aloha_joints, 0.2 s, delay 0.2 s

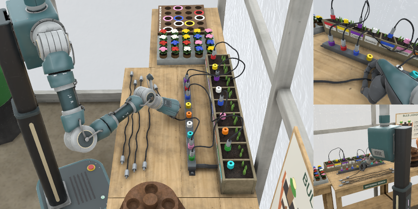R joints -5 36 -15 110 16 -53 61, 489 -209 10, 16 35 -92, 91 -42 0, 0, tips 18 37 107, 22 52 109, 7 45 63, -11 43 56, -22 42 51. Torso joints 763. Base. Camera -40 -1353 1192, 28 69 -67, 92 -40 -3
[-0.081, 0.629, -0.260, 1.911, 0.278, -0.933, 1.061, 0.00, 0.018, 0.037, 0.107, 0.022, 0.052, 0.109, 0.007, 0.045, 0.063, -0.011, 0.043, 0.056, -0.022, 0.042, 0.051, 0.763, 0.000, 0.000, 0.000]

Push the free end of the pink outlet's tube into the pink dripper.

[-0.081, 0.628, -0.260, 1.912, 0.276, -0.934, 1.062, 0.04, 0.017, 0.030, 0.106, 0.019, 0.063, 0.107, 0.007, 0.046, 0.070, -0.009, 0.040, 0.061, -0.021, 0.039, 0.056, 0.763, 0.000, 0.000, 0.000]
